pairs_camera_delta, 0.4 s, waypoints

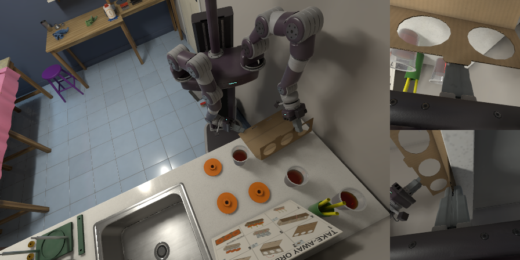R 287 5 1104, 83 40 -40, 18 49 86, 1. L 508 -4 893, 42 85 32, 88 -47 9, 0. Base. Camera 998, -18 -49 -85

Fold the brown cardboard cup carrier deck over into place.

R: position x=+0 y=-1 z=+0 rotation rx=-0.2 ry=+0.1 rz=+0.1 grip=-1 | L: position x=-19 y=-28 z=+41 rotation rx=+4.5 ry=-2.0 rz=+0.5 | base forward=+0 left=+0 turn_left=+0.0
